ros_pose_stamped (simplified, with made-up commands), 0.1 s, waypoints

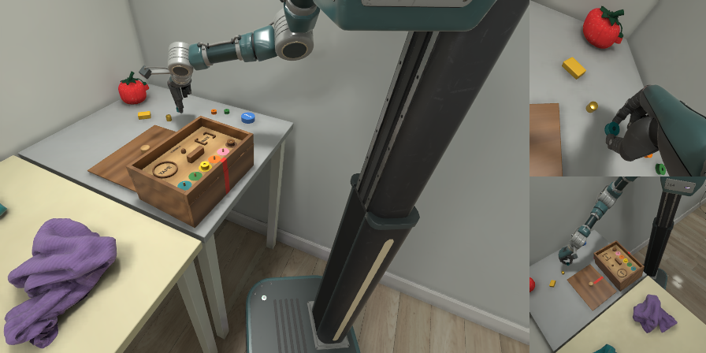R 407 -533 65, -1 0 -100, 38 -93 0, 6, tips 15 31 124, 16 62 125, 7 44 69, -10 40 61, -21 40 55. Base. Camera 190 375 550, -8 -74 -67, -100 8 3
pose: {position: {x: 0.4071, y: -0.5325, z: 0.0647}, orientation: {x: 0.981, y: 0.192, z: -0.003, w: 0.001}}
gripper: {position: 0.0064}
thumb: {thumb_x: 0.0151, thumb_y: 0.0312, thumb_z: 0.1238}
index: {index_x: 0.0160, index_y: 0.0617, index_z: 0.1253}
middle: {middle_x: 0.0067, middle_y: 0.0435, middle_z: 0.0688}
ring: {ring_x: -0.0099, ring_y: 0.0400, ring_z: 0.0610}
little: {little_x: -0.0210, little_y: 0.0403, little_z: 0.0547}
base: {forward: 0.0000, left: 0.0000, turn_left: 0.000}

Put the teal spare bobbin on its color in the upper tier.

pose: {position: {x: 0.4025, y: -0.5042, z: 0.0789}, orientation: {x: 0.981, y: 0.192, z: -0.004, w: -0.001}}
gripper: {position: 0.0000}
thumb: {thumb_x: 0.0159, thumb_y: 0.0407, thumb_z: 0.1214}
index: {index_x: 0.0170, index_y: 0.0506, index_z: 0.1223}
middle: {middle_x: 0.0067, middle_y: 0.0435, middle_z: 0.0667}
ring: {ring_x: -0.0099, ring_y: 0.0400, ring_z: 0.0587}
little: {little_x: -0.0207, little_y: 0.0404, little_z: 0.0535}
base: {forward: -0.0002, left: -0.0004, turn_left: 0.000}
